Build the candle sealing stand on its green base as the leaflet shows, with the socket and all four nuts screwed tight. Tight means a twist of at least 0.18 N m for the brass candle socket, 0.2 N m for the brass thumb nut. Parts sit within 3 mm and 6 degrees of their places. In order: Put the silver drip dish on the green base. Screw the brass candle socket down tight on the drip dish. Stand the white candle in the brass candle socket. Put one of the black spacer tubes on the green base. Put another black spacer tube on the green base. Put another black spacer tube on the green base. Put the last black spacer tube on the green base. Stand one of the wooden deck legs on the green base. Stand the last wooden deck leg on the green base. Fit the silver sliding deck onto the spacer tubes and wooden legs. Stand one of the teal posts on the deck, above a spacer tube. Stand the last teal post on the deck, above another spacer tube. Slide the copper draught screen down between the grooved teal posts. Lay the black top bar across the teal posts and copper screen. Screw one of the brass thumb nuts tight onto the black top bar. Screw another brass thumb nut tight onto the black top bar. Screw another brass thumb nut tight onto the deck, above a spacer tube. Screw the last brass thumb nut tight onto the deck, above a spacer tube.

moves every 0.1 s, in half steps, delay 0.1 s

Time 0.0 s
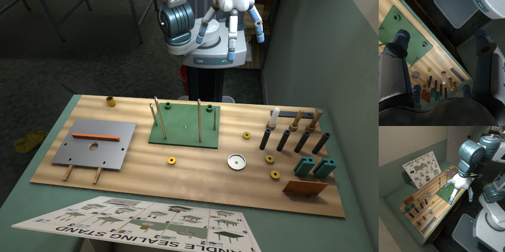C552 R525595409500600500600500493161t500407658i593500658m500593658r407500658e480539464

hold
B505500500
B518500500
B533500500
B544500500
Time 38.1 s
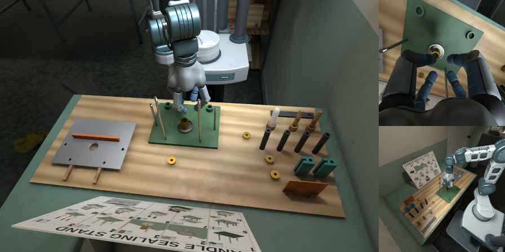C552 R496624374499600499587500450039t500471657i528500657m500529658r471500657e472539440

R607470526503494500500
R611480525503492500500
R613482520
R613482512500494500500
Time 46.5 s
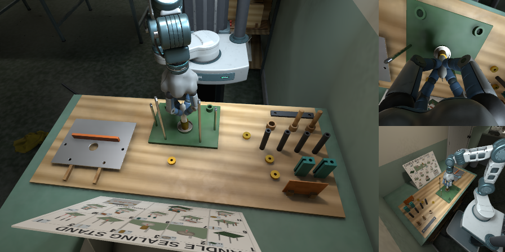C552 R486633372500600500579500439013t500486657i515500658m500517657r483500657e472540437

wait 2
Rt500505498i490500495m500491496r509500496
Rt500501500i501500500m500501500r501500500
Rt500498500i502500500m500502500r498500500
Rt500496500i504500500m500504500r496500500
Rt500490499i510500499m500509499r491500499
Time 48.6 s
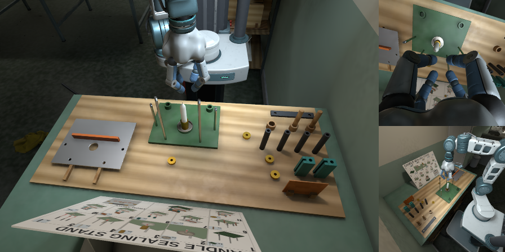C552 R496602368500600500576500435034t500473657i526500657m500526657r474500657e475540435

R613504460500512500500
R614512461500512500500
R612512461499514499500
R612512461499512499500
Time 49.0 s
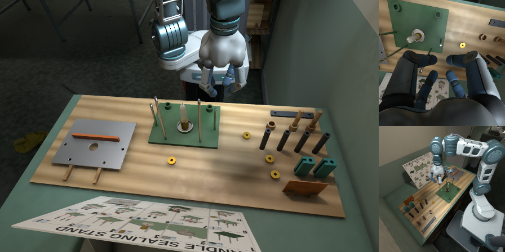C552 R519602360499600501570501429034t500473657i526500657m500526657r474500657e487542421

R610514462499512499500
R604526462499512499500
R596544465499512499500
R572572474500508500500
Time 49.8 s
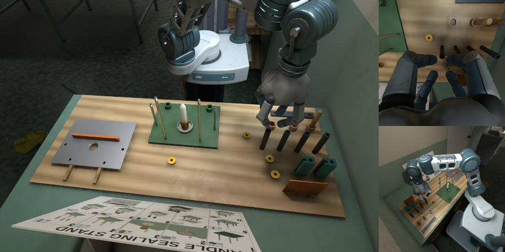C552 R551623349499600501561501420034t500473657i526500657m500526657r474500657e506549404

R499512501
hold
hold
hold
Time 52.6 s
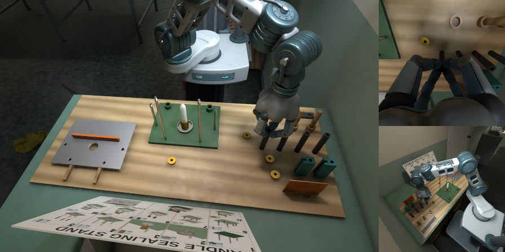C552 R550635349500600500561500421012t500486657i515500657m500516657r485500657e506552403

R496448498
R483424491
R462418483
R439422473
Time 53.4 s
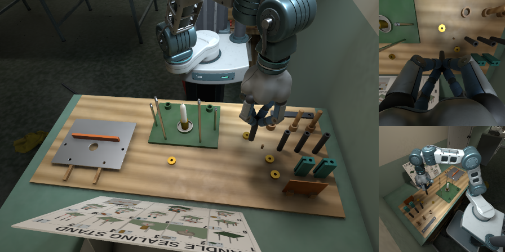C552 R535611343500600500561500421012t500486657i515500657m500516657r485500657e498547405

R409440485e474488508
R408442496e482478522
R409442509e482476525
R410444521e472482529
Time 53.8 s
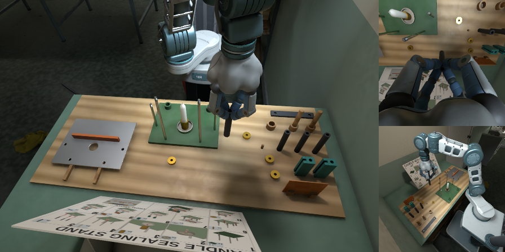C552 R513597339500600500561500421012t500486657i515500657m500516657r485500657e491543408

R407448530
R407450535t500510495m500482490
R410452541
R411454543
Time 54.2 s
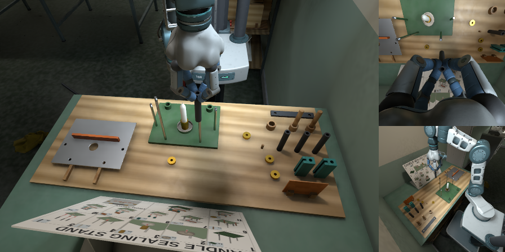C552 R494586346500600500561500421012t500486657i515500657m500516657r485500657e484541416

R411454545
R412456544
R418462541
R441488528
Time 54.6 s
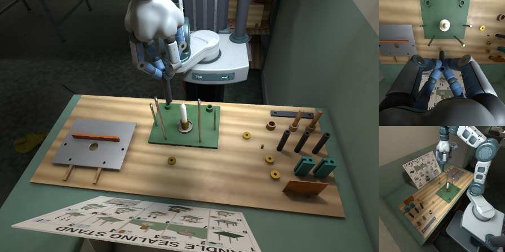C552 R478578354500600500561500421012t500486657i515500657m500516657r485500657e479540421

R470514515
R491518505
hold
hold
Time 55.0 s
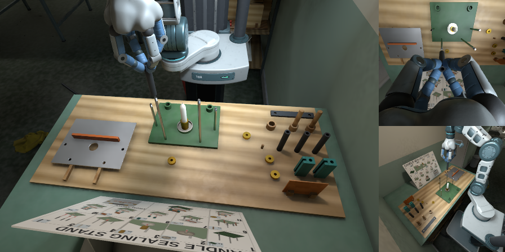C552 R469578358500600500561500421012t500486657i515500657m500516657r485500657e476540425

hold
R500502500
R501504504
R501506507
R501506507r517501491
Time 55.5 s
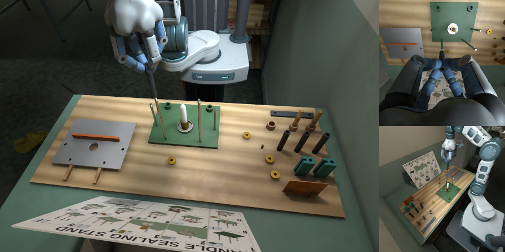C552 R470578358500600500561500421012t500486657i515500657m500516657r485500657e476540425

R500508506
R501508504
R501508501
R500510500
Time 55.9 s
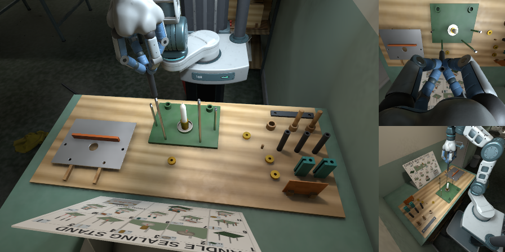C552 R470580360500600500561500421012t500486657i515500657m500516657r485500657e476539427

R500510500
R500510500
R500510500
R500510500
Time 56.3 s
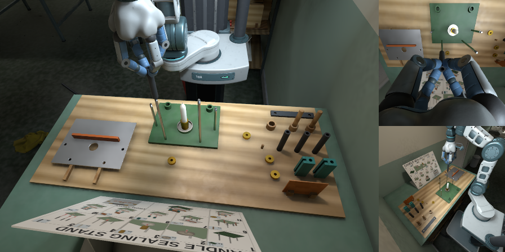C552 R470582360500600500561500421012t500486657i515500657m500516657r485500657e476539428

R500508500
hold
hold
hold
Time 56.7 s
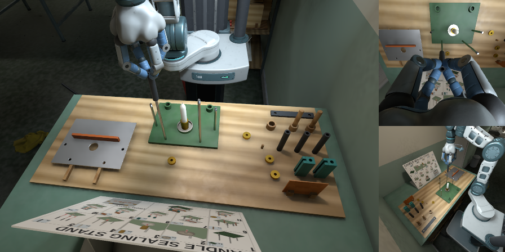C552 R470584360500600500561500421012t500486657i515500657m500516657r485500657e476539428

R499522501i482501490m500481489r517501491
R499546501
R499564501
R500572500
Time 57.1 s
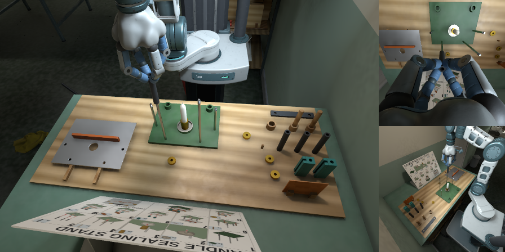C552 R470588360500600500561500421012t500486657i515500657m500516657r485500657e475539430

R500576500
R500578500
R500578500e489502505
R500576500
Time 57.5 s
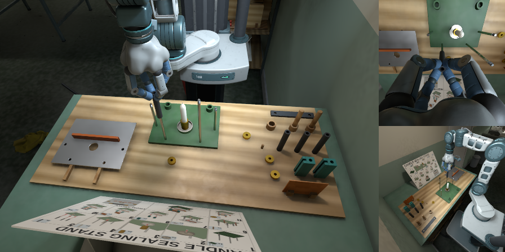C552 R470604360500600501561501421012t500486657i515500657m500516657r485500657e474539431

R499576501
R500576500
R500570500
R499560501
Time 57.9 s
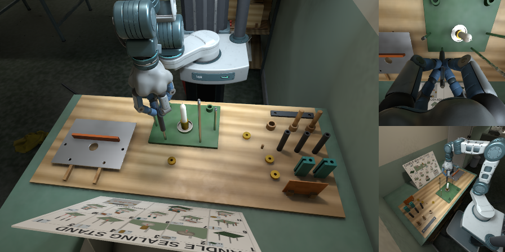C552 R470622360500600501561501421012t500486657i515500657m500516657r485500657e473540429

R501542501
R500524500
R500508500
R499502501
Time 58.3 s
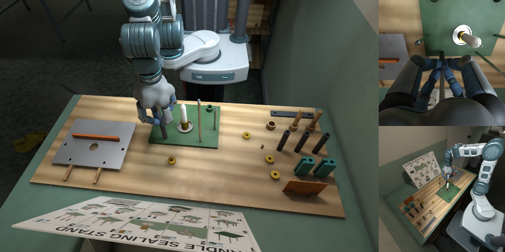C552 R470630360500600500561500421012t500486657i515500657m500516657r485500657e473540427

hold
hold
hold
Rt500505498i491500495m500490495r509500496
Rt500499500i499500500m500499500r499500500
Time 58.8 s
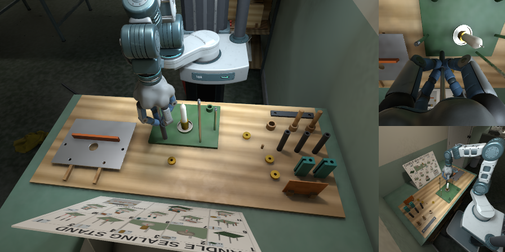C552 R469630360500600500561500421012t500486657i515500657m500516657r485500657e472540427

Rt500498500i502500500m500502500r498500500
Rt500496500i504500500m500504500r496500500
Rt500491499i509500499m500509499r492500499
Rt500492500r492500500
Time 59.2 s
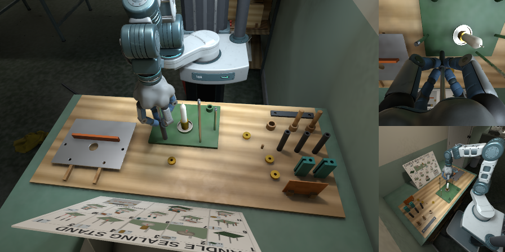C552 R469630360500600500561500421019t500482657i518500658m500520657r481500657e472540427

Ri506500500m500504500r495500500
hold
hold
hold
R500474500t500498500i501500500m500501500r498500500
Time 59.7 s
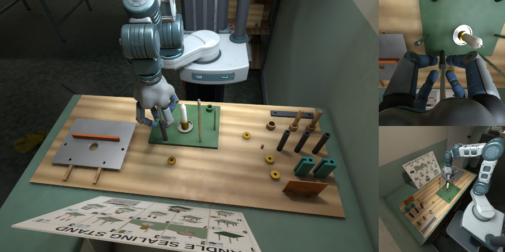C552 R469630360500600500561500421031t500475657i525500657m500525657r475500657e472540427

R500444500
R500414500i501500500
R501398499
R501388499
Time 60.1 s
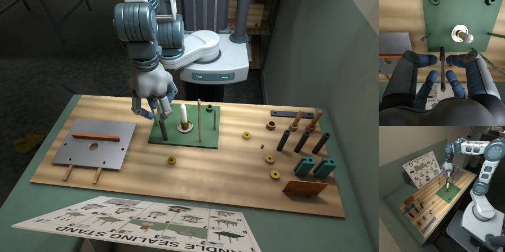C552 R469617360500600500561500421034t500473657i526500657m500526657r474500657e473540430

R507392499
R541422494
R578458490
R604488485
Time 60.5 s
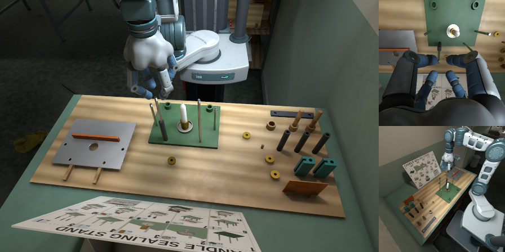C552 R477598359500600500561500420034t500473657i526500657m500526657r473500657e477539431

R612504485
R614510486
R615510485e529502470
R614510484e531504466
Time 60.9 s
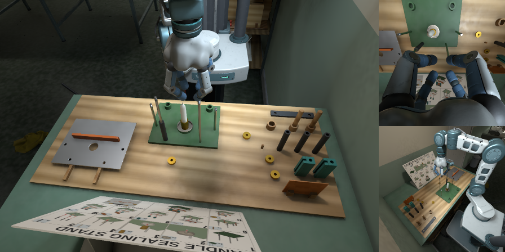C552 R498599356500600500561501420034t500473657i526500657m500526657r473500657e482539427

R611512484
R612512485
R612512485
R612510485
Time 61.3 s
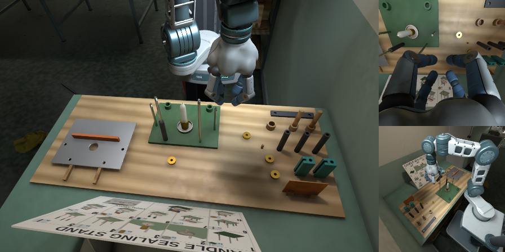C552 R521601353499600501561501421034t500473657i526500657m500526657r473500657e490540419

R612510485
R612512485
R611514486
R605528486
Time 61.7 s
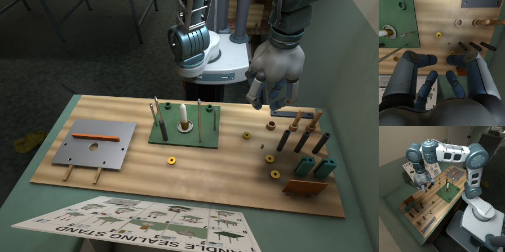C552 R545604350499600501561501420034t500473657i526500657m500526657r473500657e503542411

R597546486
R571572491
R544588494
R518580499
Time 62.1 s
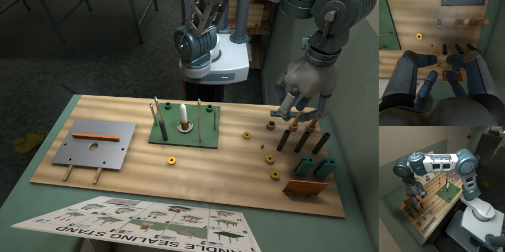C552 R563617348499600501561501421034t500473657i526500657m500526657r473500657e518546402

R504558499
R499530499
hold
hold
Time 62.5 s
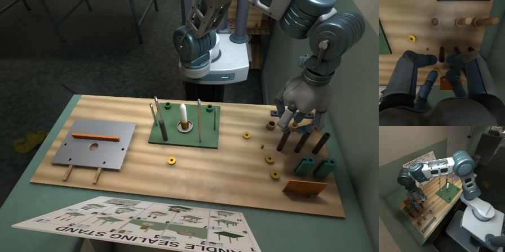C552 R564625347500600500561501421034t500473657i526500657m500526657r473500657e518547401

hold
hold
R499522501
R499544501
R499550501
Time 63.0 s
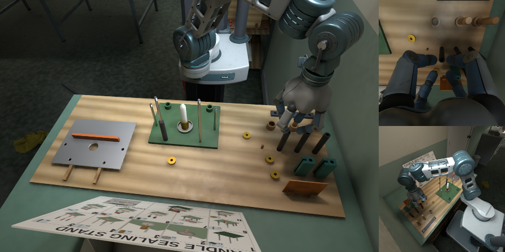C552 R564628348500600500561500421034t500473657i526500657m500526657r473500657e518548401

R500540500
R499524501
hold
hold
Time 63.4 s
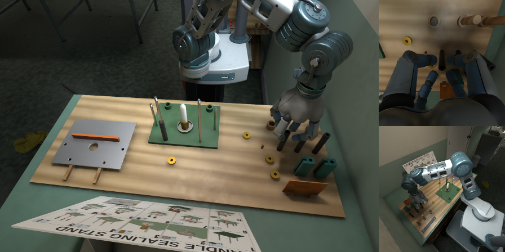C552 R564635348500600500561500421034t500473657i526500657m500526657r473500657e519548400

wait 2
Rt500504500i495500500m500496500r505500500
hold
Rt500504500i495500500
Rt500504500i495500500m500496500r505500500
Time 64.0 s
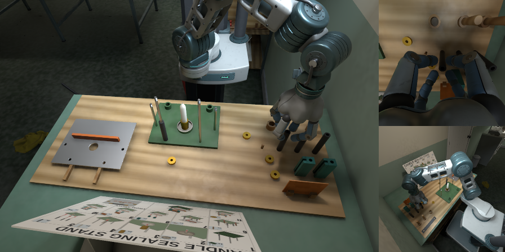C552 R564635348500600500561500421027t500477657i522500657m500523657r477500657e519548400

Rt500504500i495500500m500496500r505500500
Rt500504500i495500500m500496500r505500500
Rt500505500i495500500m500496500r505500500
Rt500505500i495500500m500496500r505500500
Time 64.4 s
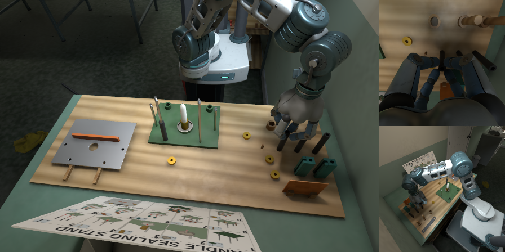C552 R564635348500600500561500421020t500481657i518500657m500519657r482500657e519548400

Rt500505500i500500499m500496500r500500499
Rt500501499i496500498m500498499r504500498
Rt500505496i489500494m500491495r511500494
Rt500509494i482500491m500484491r517500491
Rt500511494i481500490m500483490r519500490
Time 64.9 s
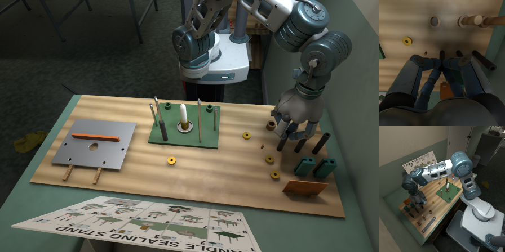C552 R564635348500600500561500421014t500484657i516500657m500517657r484500657e519548400

Rt500510495
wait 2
R500472500e491500505
R500442500
R486414502
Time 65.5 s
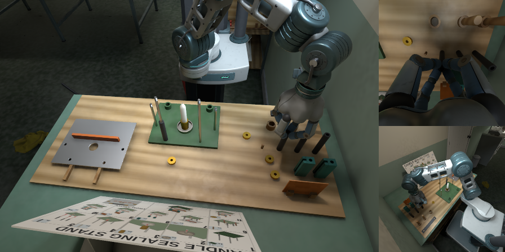C552 R564632347500600500561500421012t500486656i515500657m500516656r484500657e518548401

R473402503
R445406505
R422418508500500500500
R406428509
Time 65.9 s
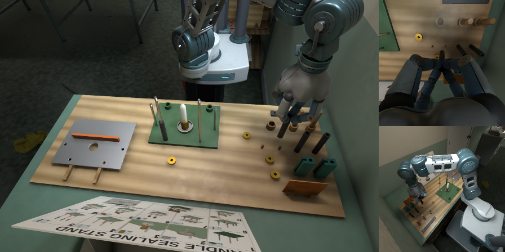C552 R556613348500600500561500421012t500486656i515500657m500516656r484500657e510544407

R402432510
R402434510
R405436510
R404436508
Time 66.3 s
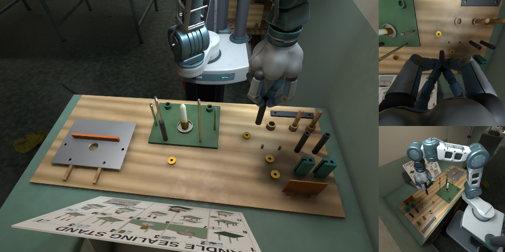C552 R536599350501600499561499421012t500486656i515500657m500516656r484500657e499541414

R405434510
R403434511
R402434510
R404436508
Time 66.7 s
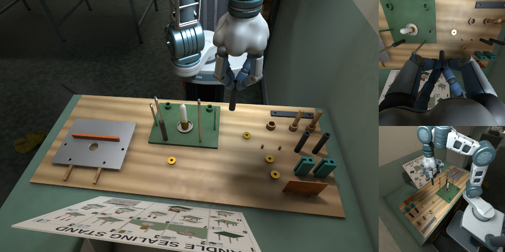C552 R516585353501600500561499421012t500486656i515500657m500516656r485500657e491540418

R411444507
R435474507
R462506503
R484514501
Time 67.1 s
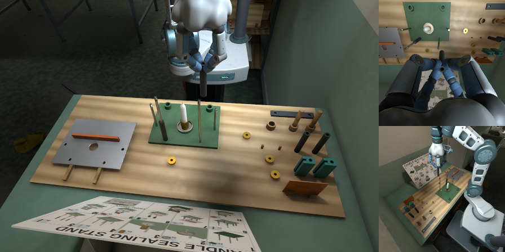C552 R500576354501600500561499421012t500486656i515500657m500516656r485500657e487540420

R496506498
hold
hold
R500500500
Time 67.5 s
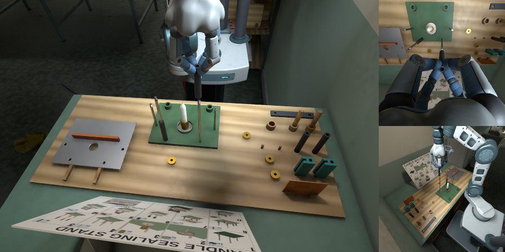C552 R499578354500600500561500421012t500486656i515500657m500516656r485500657e487540420

R501502501
R501504504
R503506506
R501508507
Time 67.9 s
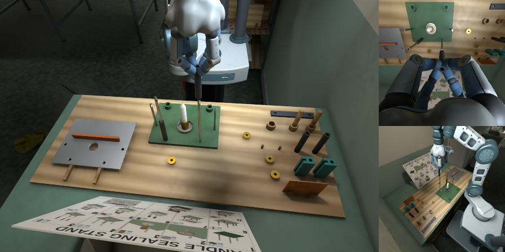C552 R499579355500600500561500421012t500486656i515500657m500516656r485500657e487540421

R500508506t500509496i482501490m500483490r518501490
R500508503
R501510501
R500510500
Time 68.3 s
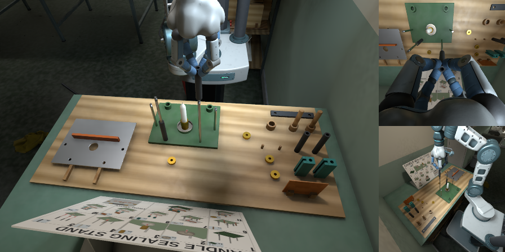C552 R499581355500600500561500421012t500485656i515500657m500516656r484500657e486540422

R500510500
R500510500
R500510500
R500510500
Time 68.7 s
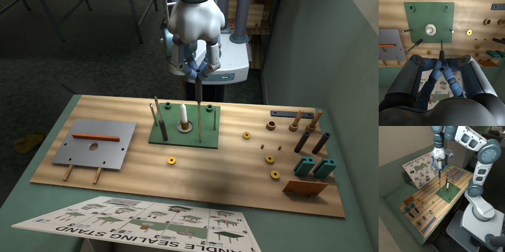C552 R499583355500600500561500421012t500485656i515500657m500516656r484500657e486539423

hold
R500502500
hold
hold
R501522501
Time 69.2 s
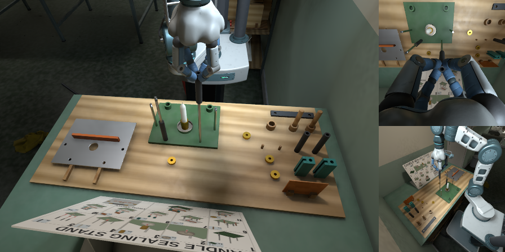C552 R499584355500600500561500421012t500485656i515500657m500516656r484500657e486539423

R500546503
R500566503
R500574500
R500576500
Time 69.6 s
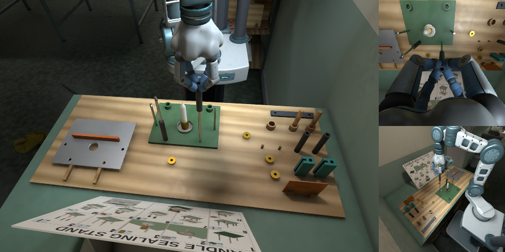C552 R500594356500600500561500421012t500485656i515500657m500516656r484500657e485539425

R500576500
R500576500
R500578500
R499578501
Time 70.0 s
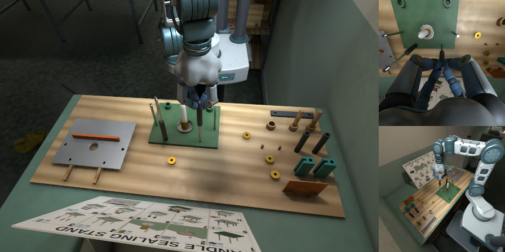C552 R500610356500600500561500421012t500485656i515500657m500516656r485500657e484539426

R499576501
R500568500
R500558500
R500540500
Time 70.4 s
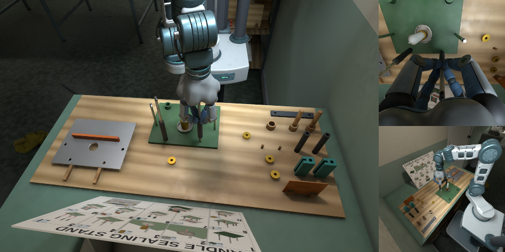C552 R499627356500600500561500421012t500485656i515500657m500516656r485500657e484540422

R500524500
R500510500
hold
hold
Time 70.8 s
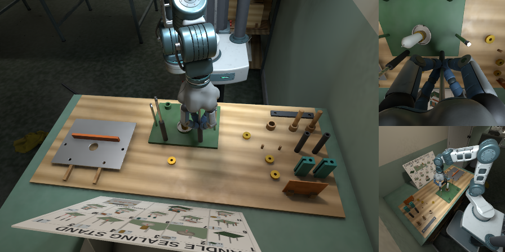C552 R499630356500600500561500421012t500485656i515500657m500516656r485500657e484540421

R500500500t500504498i491501496m500491496r509501496
Rt500501500i499500500m500501500r501500500
Rt500498500i502500500m500502500r498500500
Rt500496500i504500500m500504500r496500500
Rt500492499i509500499m500507499r492500499
Rt500492500m500507500
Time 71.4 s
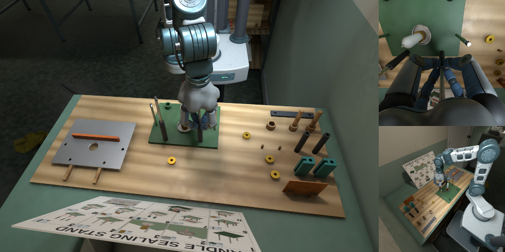C552 R499630356500600500561500421017t500483657i517500658m500519657r482500657e484540422

Ri506500500m500504501r495500500
Rt500498501
Rt500499501
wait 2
R500474500t500499500i501500500m500502500r498500500
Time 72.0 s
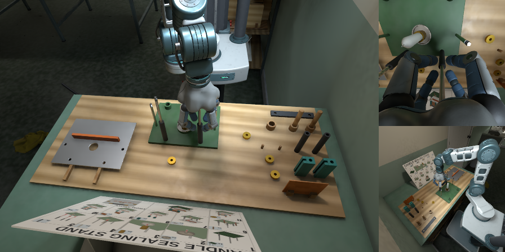C552 R499630356500600500561500421031t500475658i525500657m500525658r475500657e484540422

R500444500
R500412500t500499500i501500500
R500396500
R500386500
